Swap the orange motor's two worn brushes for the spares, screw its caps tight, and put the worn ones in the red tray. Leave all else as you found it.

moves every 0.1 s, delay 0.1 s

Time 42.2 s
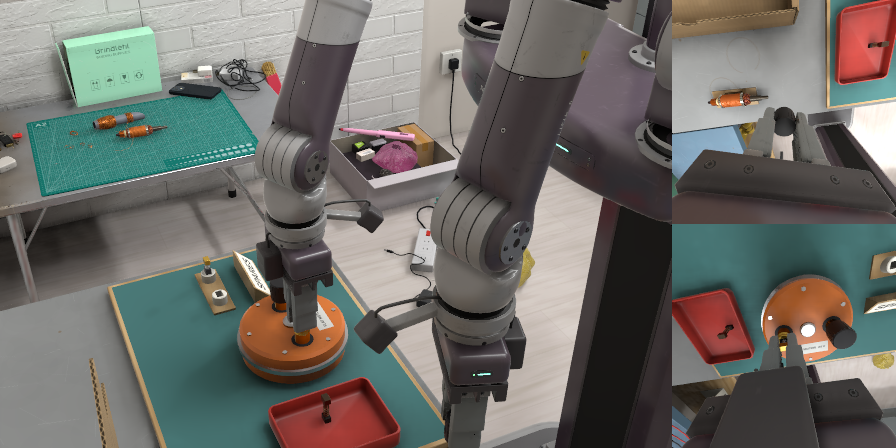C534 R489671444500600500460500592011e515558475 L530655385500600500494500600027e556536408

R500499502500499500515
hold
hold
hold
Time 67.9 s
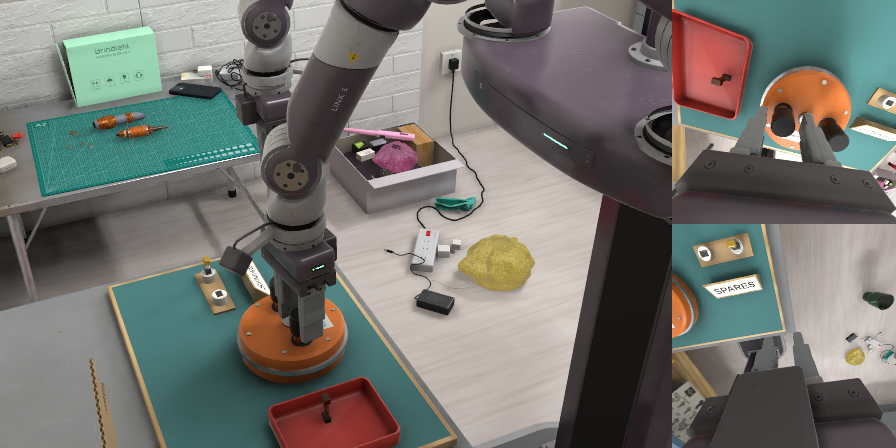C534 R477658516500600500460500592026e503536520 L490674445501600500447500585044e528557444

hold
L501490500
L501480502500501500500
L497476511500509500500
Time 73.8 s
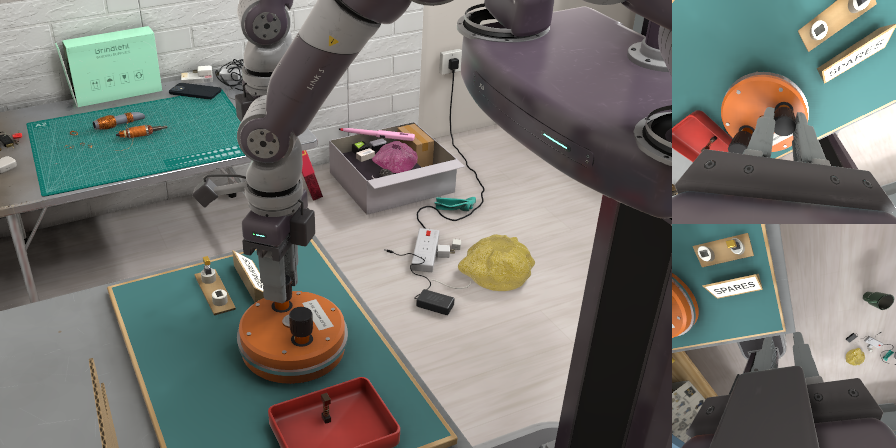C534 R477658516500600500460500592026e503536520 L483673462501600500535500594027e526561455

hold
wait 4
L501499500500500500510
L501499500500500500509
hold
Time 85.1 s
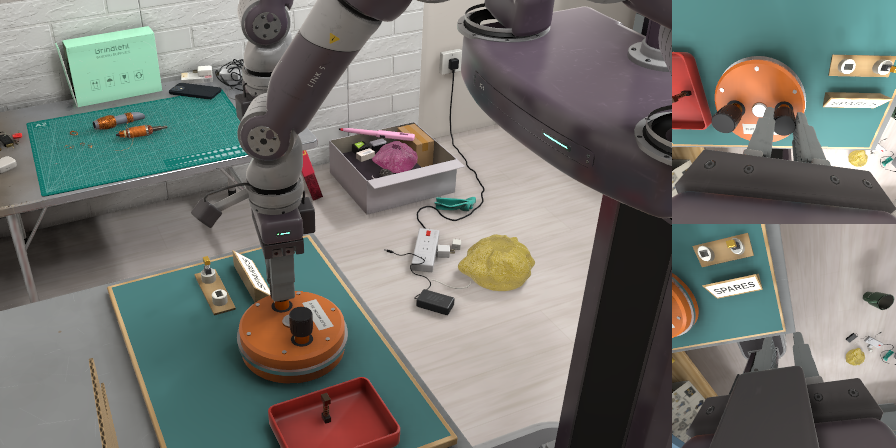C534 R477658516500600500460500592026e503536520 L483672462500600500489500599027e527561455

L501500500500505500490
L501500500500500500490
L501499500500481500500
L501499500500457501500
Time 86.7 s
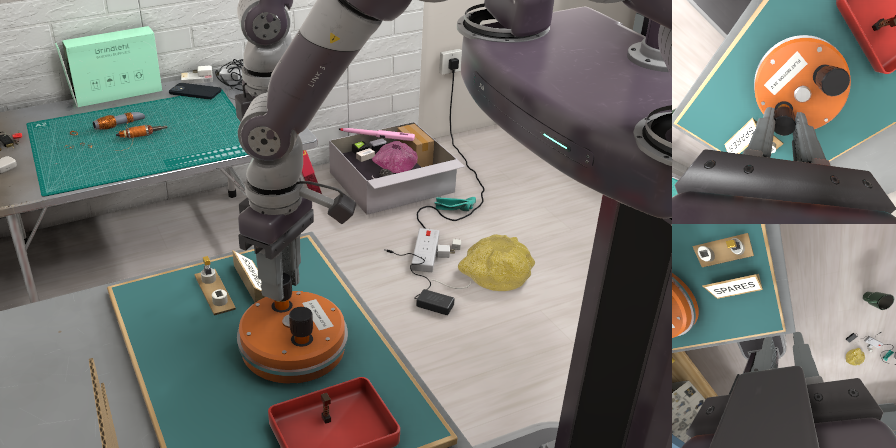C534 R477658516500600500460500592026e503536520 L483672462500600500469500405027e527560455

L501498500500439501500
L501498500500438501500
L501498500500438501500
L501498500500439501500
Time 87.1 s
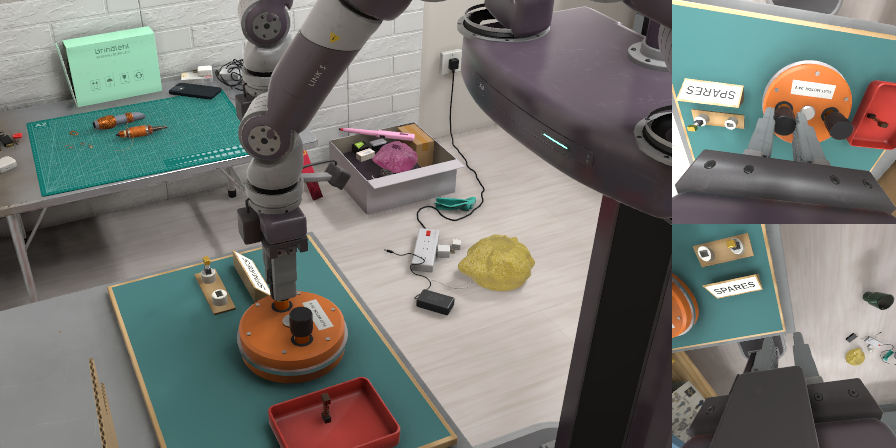C534 R477658516500600500460500592026e503536520 L483672462500600500555500416027e527560455

L501498500500438501500
L501498500500438501500
L501497500501438501500
L501497500501439501500
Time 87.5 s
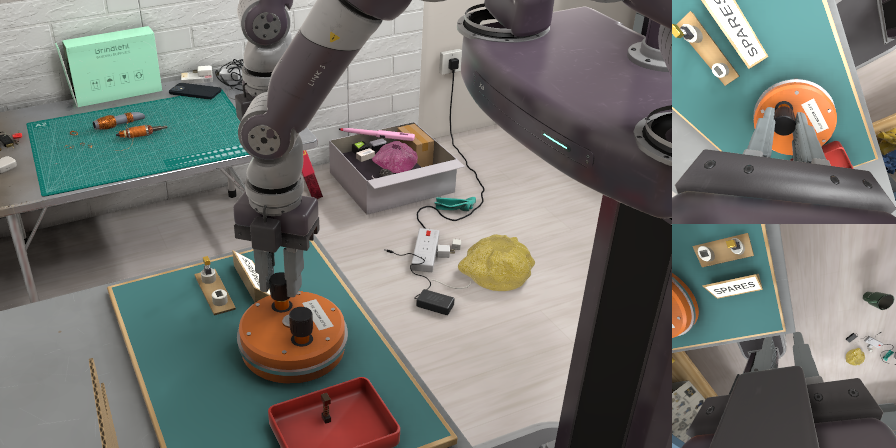C534 R477658516500600500460500592026e503536520 L483672462500600500600500491027e527560455

L501497500500439500500
L501497500500438501500
L501497500500438501500
L501497500500439501500
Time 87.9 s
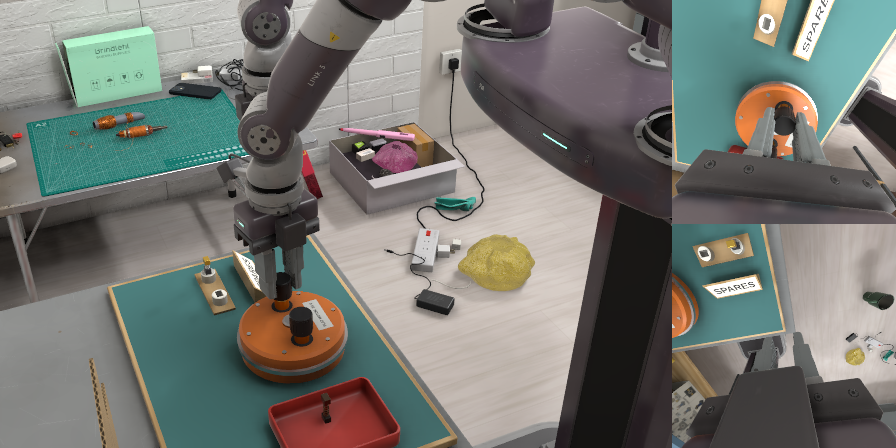C534 R477658516500600500460500592026e503536520 L483672462501600500569500572027e527560455

L501497500500457501500
L501497500500480501500
hold
hold
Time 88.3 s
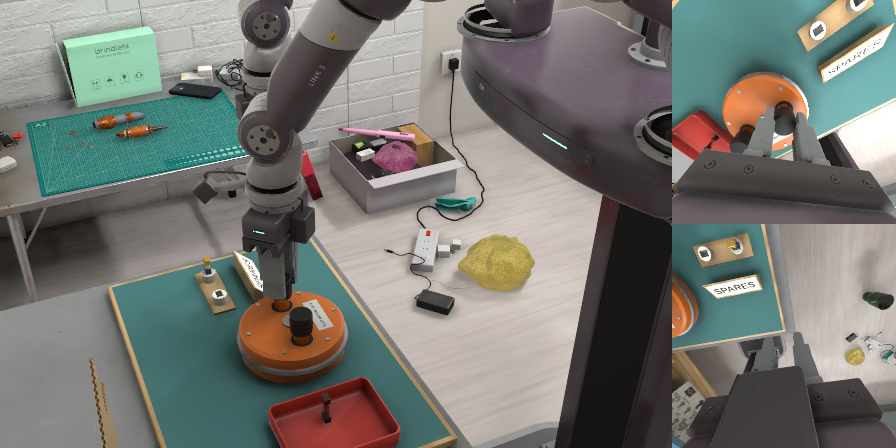C534 R477658516500600500460500592026e503536520 L483672462501600500536500593027e527560455

L501499500500500500500
hold
hold
hold
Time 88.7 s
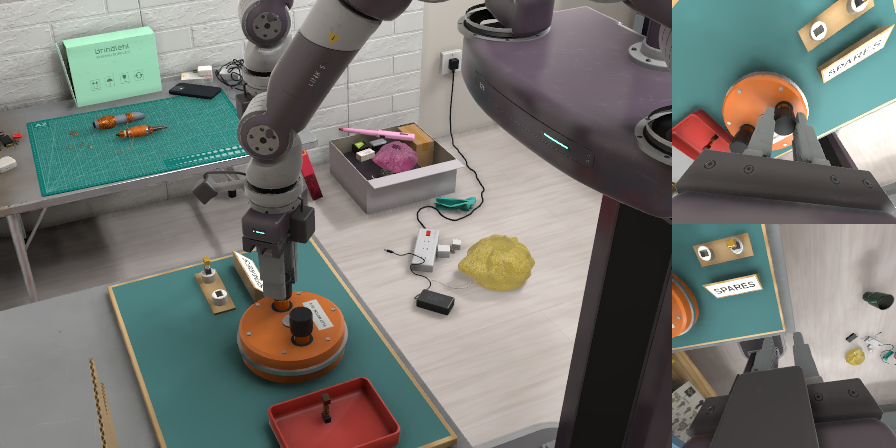C534 R477658516500600500460500592026e503536520 L483672462501600500536500593027e527561455

hold
L502499500500500500510
L502499500500500500509
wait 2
L501499499500514501506
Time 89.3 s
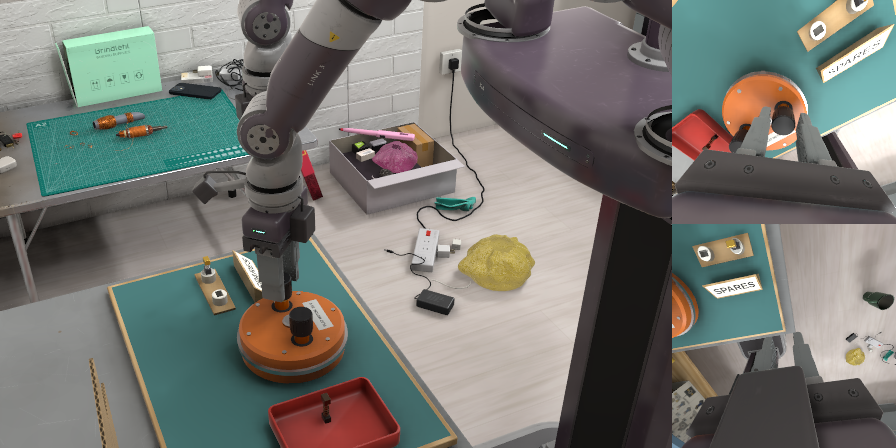C534 R477658516500600500460500592026e503536520 L483672462501600500535500593036e527560455

L501498499500537501500
L501498499500554500500
L501499500500560500500
L501499500500561500500
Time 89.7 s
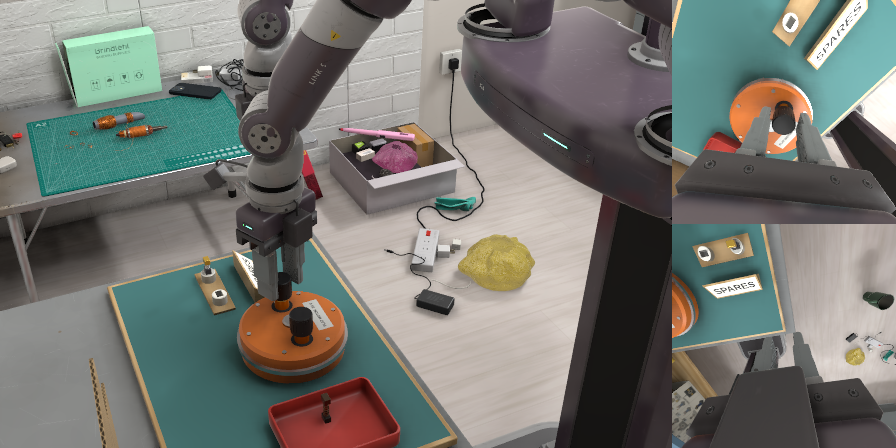C534 R477658516500600500460500592026e503536520 L483672462500600500580500560042e527560455

L501499500500561500500
L501500499500561500500
L501500499500560500500
L501500499500560500500
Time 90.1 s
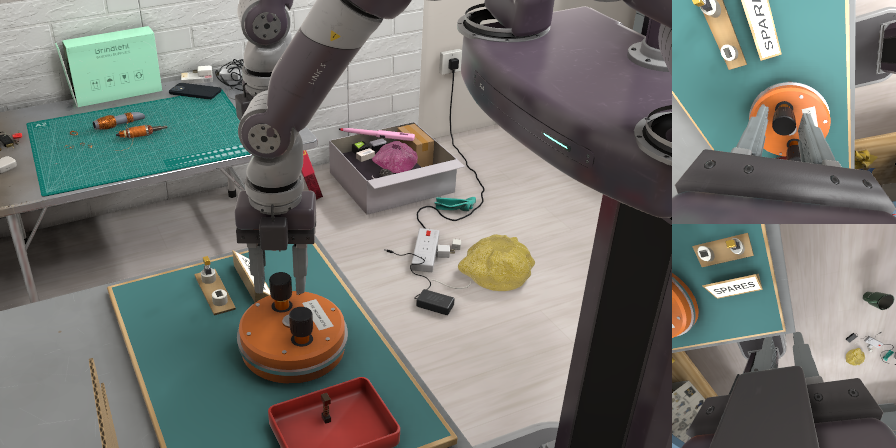C534 R477658516500600500460500592026e503536520 L482672462500600500597500475042e527560455

L501499500500561500500
L502499500500548500460
L502499500500524500460
L501499499500506500466
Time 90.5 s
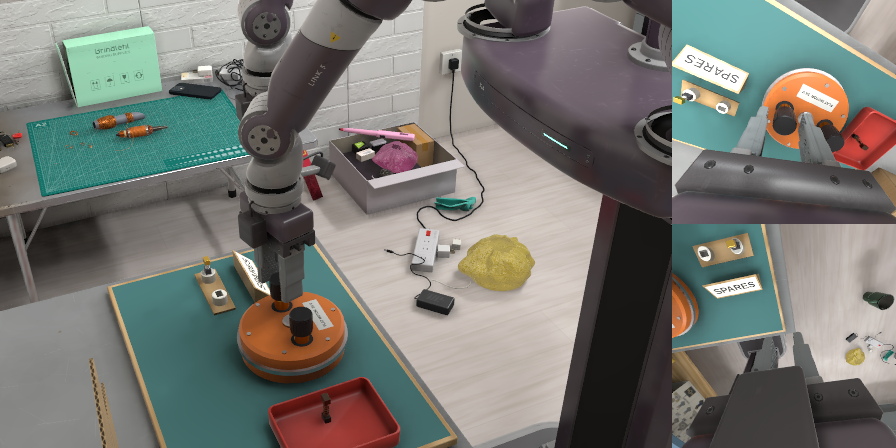C534 R477658516500600500460500592026e503536520 L483672462500600500554500416027e527560455

L501499500
L501499500500486500500
L501499500500463500500
L501499500500446500500
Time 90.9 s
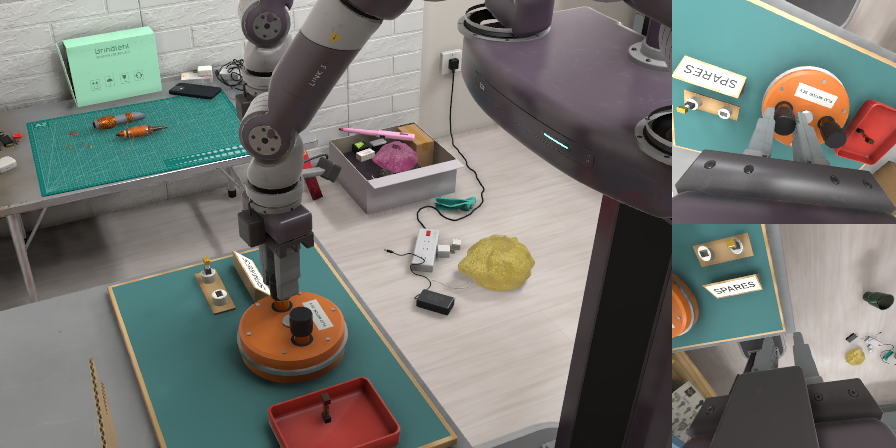C534 R477658516500600500460500592026e503536520 L483672462500600500564500423027e527560455

L501499500500441500500
L501498500500439500500
L501498500500440500500
L501498500500439501500
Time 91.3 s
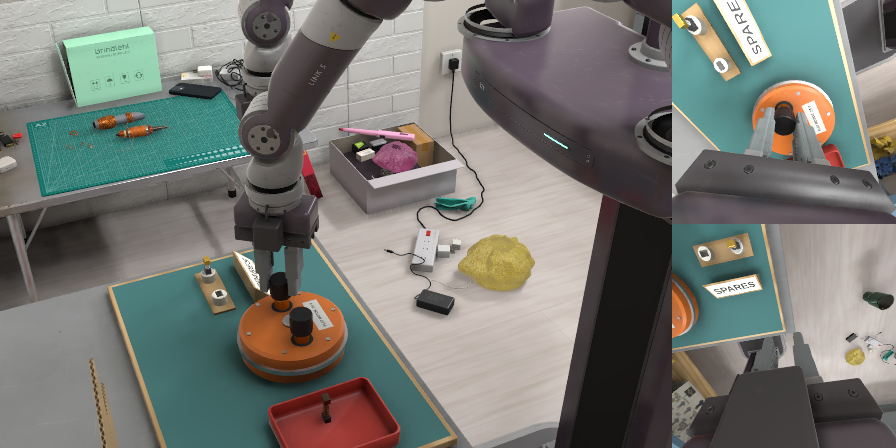C534 R477658516500600500460500592026e503536520 L483672462500600500600500499027e527560455

L501498500500439501500
L501498500501440500500
L501497500501439500500
L502497500500453500500
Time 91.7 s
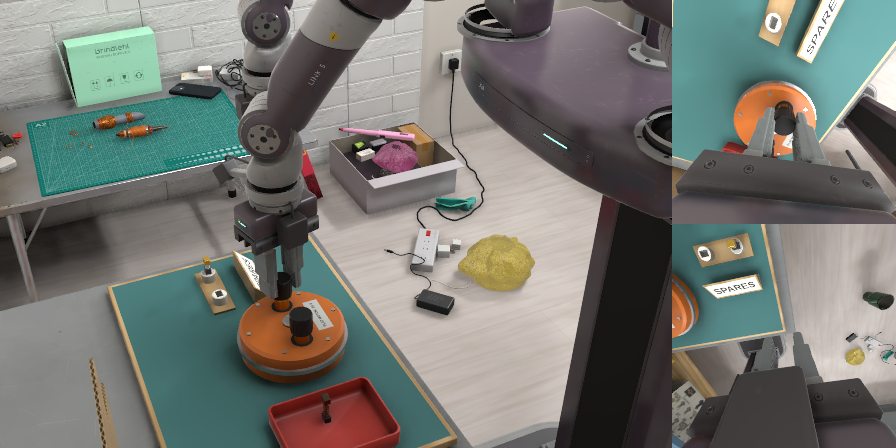C534 R477658516500600500460500592026e503536520 L482672462501600500564500577027e527560455

L501499500500476501500
L501500499
L501499499500500500500
hold
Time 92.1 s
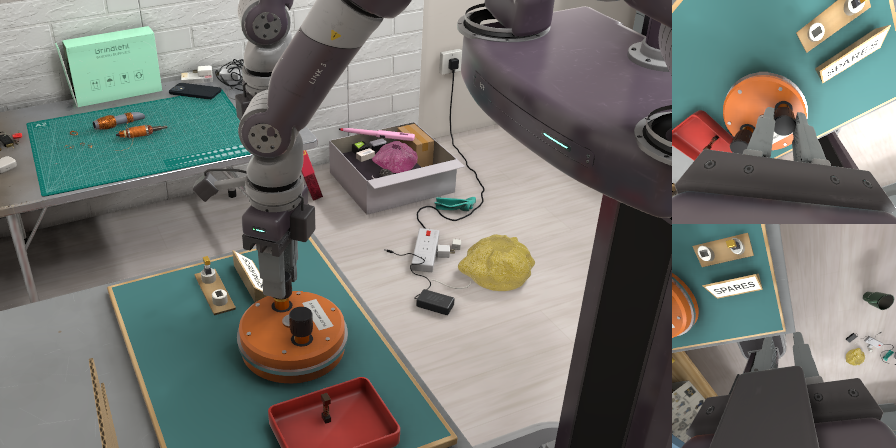C534 R477658516500600500460500592026e503536520 L482671462500600500536500593027e527560455

hold
hold
L502488499
R502499498 L503476498
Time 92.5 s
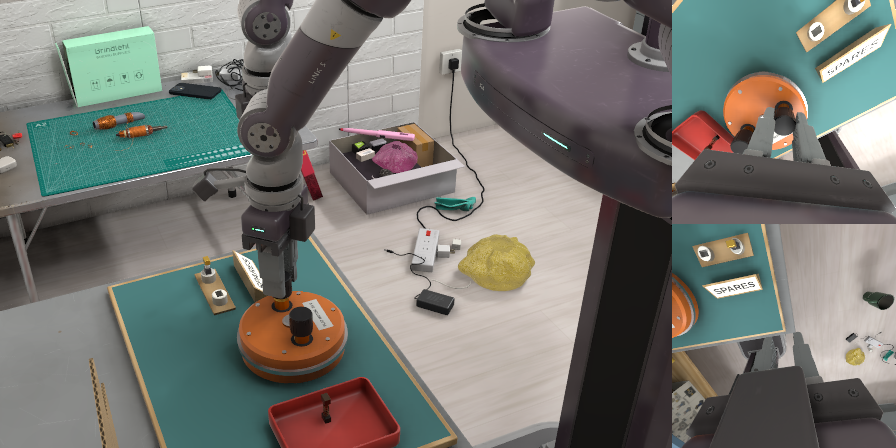C534 R477658516500600500460500592026e503536520 L483670462500600500537500593027e527559455

R503499490 L506468493500499500500
R504500479 L511468485500497500500
R504500466 L519478470500495499500
R505501458 L527491458500493499500
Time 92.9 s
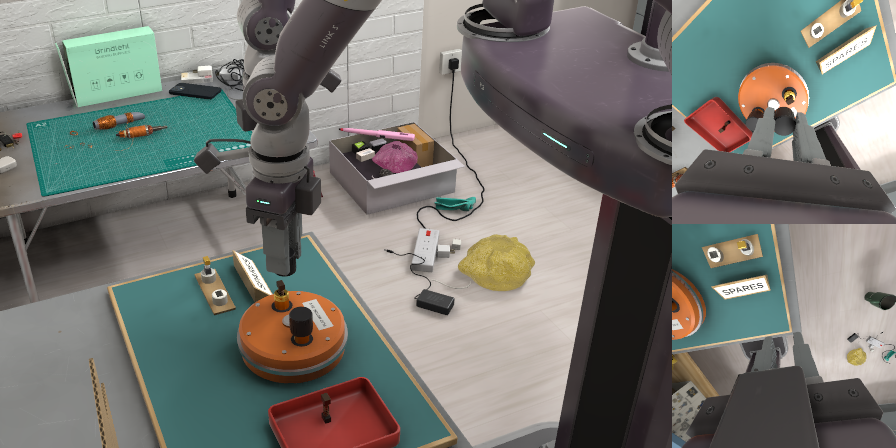C534 R478658508500600500460500592026e504537514 L486658455500600500533500594027e532547450

R505501453 L531497453500492499500
R505501452 L532498452499492500500
R506501451 L531498452499492500500
R506501451 L531497452499492499500
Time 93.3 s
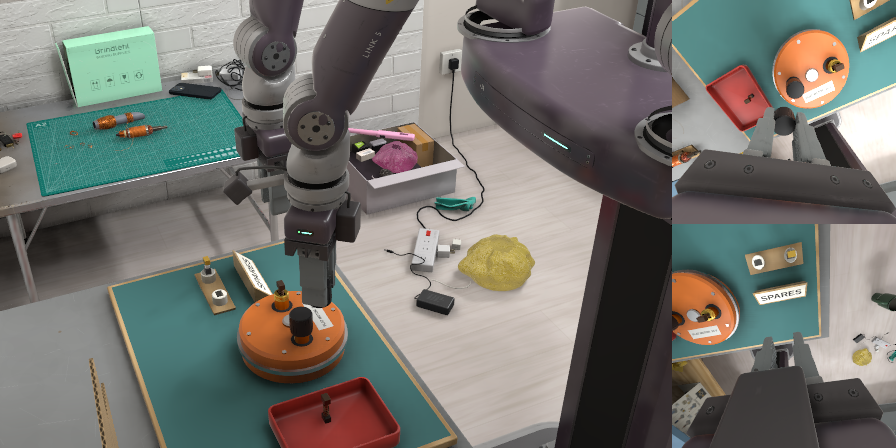C534 R479659488500600501460499592026e507539502 L498657436499600500522500598027e538541439

R506501451 L531497452499492499500
R505501452 L532498452499492499500
R505505455 L531498453500493500500
R504509461 L531497453500493500500
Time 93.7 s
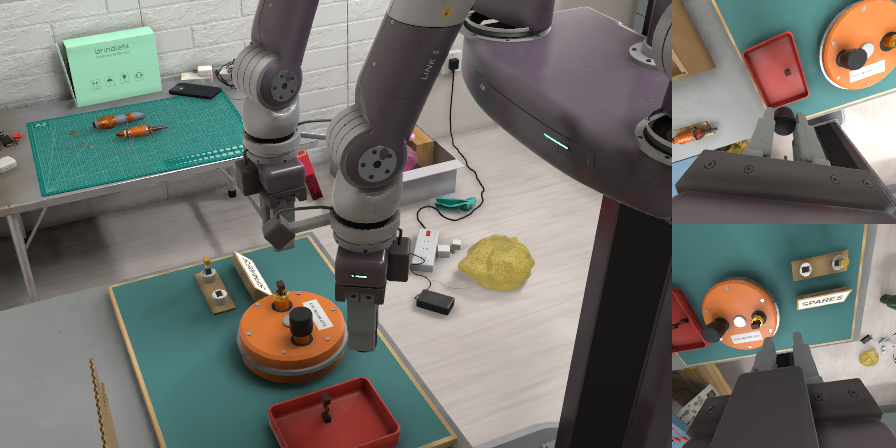C534 R481660468500600501460499592026e510544490 L511656415500600501511499599027e545537426

R503512475 L531497452499492499500
R501513489 L531498453499492499500
R500509497 L530498455499492499500
L527497458499493499500
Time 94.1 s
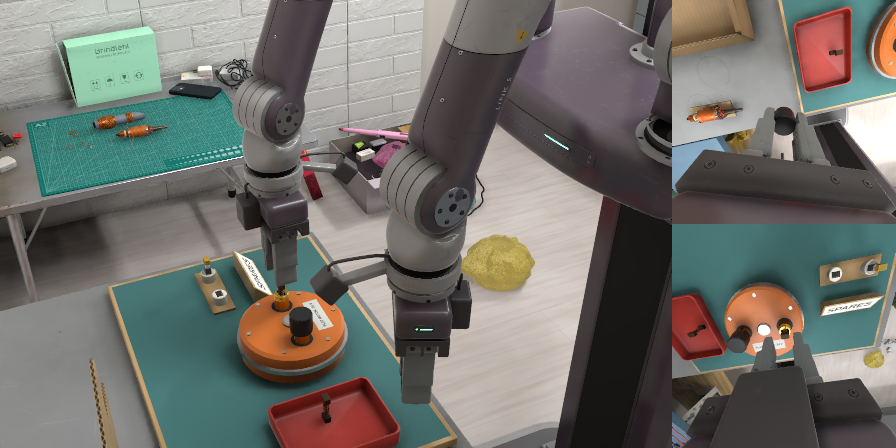C534 R482666460500600500460500592026e510550485 L523655395500600501499499600027e552536414

L521497467499495499500
L515498478499496500500
L508499489
hold
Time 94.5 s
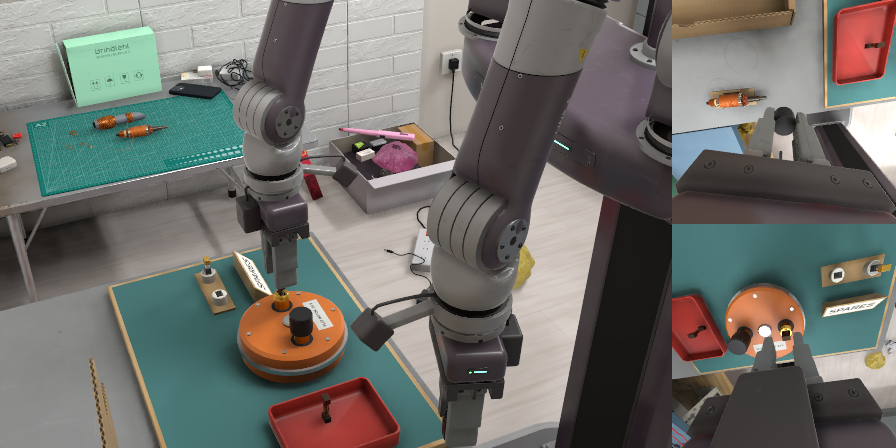C534 R482666460500600500460500592026e510550485 L529655385500600501493499600027e556536408

L501499501
hold
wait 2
R501499502
L500499502
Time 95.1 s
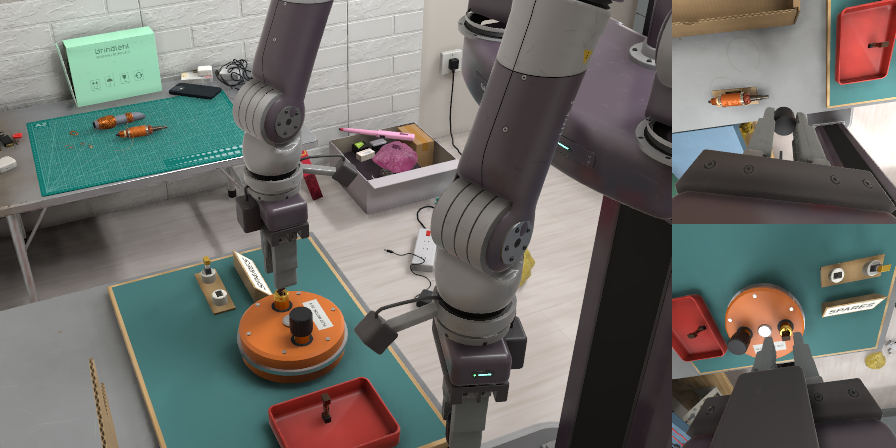C534 R482666460500600500460500592026e510550485 L530655385500600500493500600027e556536408

hold
L500499502
hold
hold
R500505502500501500500
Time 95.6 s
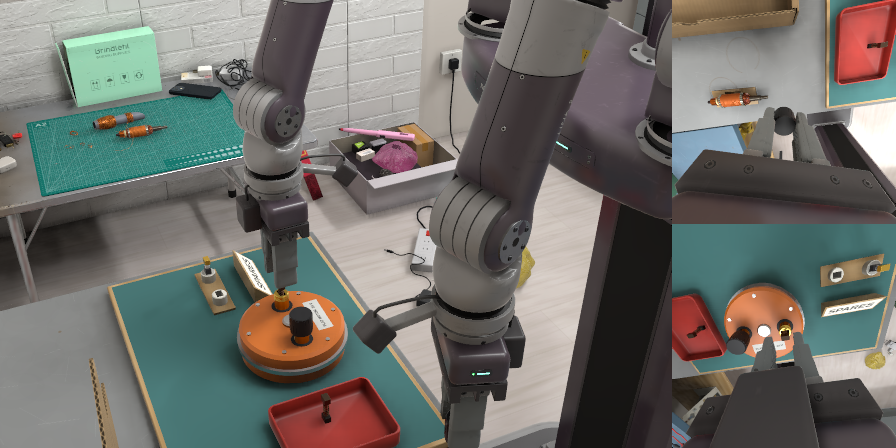C534 R482666460500600500460500592026e510549485 L529655385500600500493500600027e556536408

R500512503
R500514502
R500511501
R501506501
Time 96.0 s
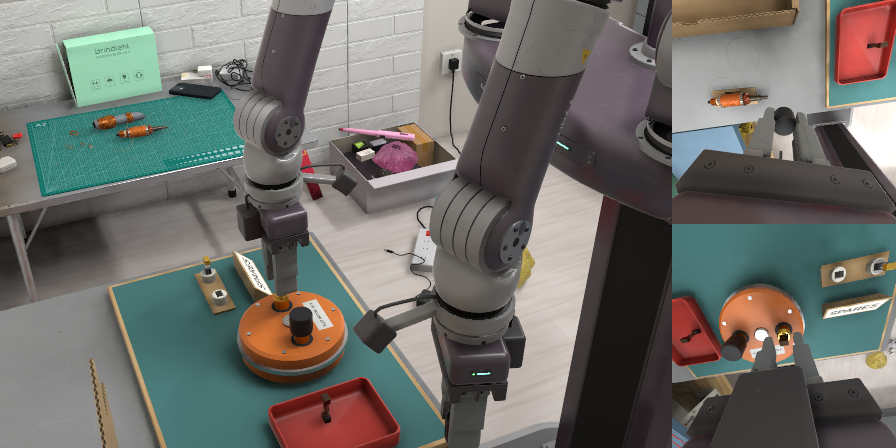C534 R481670461500600500461500592026e508554484 L529655385500600500493500600027e556536408

hold
hold
R501499501500500500474
hold
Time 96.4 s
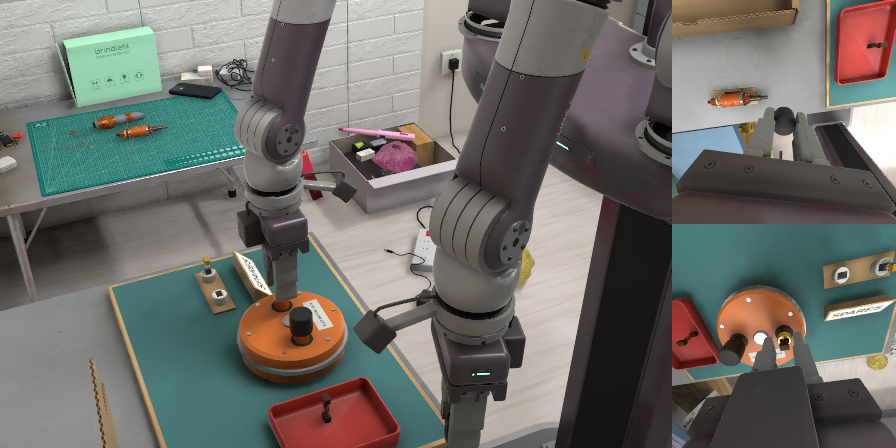C534 R482671461500600500461500592026e508554484 L529655385500600500493500600027e556536408

hold
hold
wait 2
R500493501
R500485501
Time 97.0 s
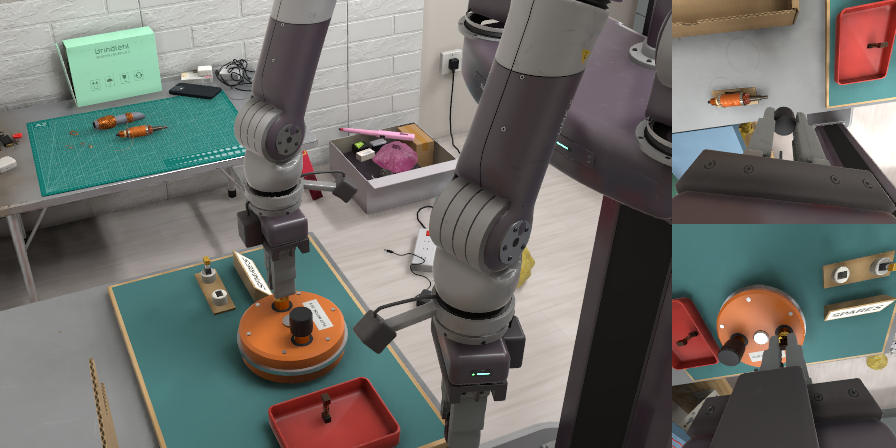C534 R482671461500600500461500592011e508553484 L529655385500600500493500600027e556536408

R501476501
R503472498
R510475486
R517482471
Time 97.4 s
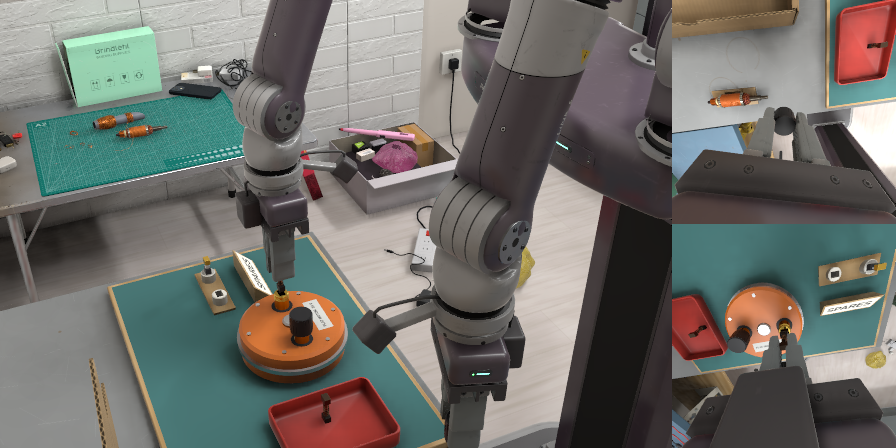C534 R482661460500600500461500592011e512546485 L529655385500600500493500600027e556536408

R524491461500500500500
R527497456
R529499454
R528501456
